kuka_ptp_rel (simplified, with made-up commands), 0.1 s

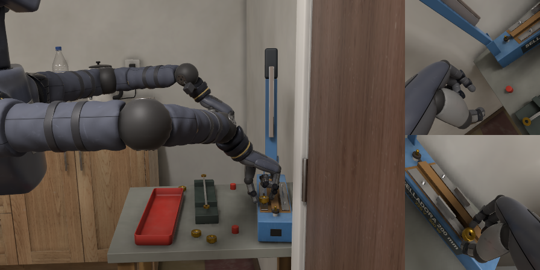R joints 94 23 -106 82 -122 55 -114, 669 -59 81, 5 1 -100, 99 14 5, 15, tips 15 25 125, 15 67 125, 7 44 67, -10 42 59, -22 41 53. L joints 87 57 -82 95 72 -62 28, 621 275 153, 0 0 -100, -97 24 0, 19, tips 15 -23 125, 15 -70 126, 6 -43 74, -10 -41 66, -22 -39 59. Torso joints 676. Base. Camera 374 -1163 525, 13 96 -24, 99 -14 -2

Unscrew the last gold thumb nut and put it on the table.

R: PTP_REL {A1 -0.19, A2 -3.16, A3 0.04, A4 -2.04, A5 -0.78, A6 7.29, A7 9.22}
R: GRIP(15.9)
R: SET_middle({middle_x 0.0, middle_y 0.1, middle_z -1.2})
R: SET_little({little_x -1.1, little_y 0.3, little_z -1.0})
L: PTP_REL {A1 0.02, A2 0.00, A3 0.00, A4 0.08, A5 -0.05, A6 -0.05, A7 0.08}
L: GRIP(18.7)
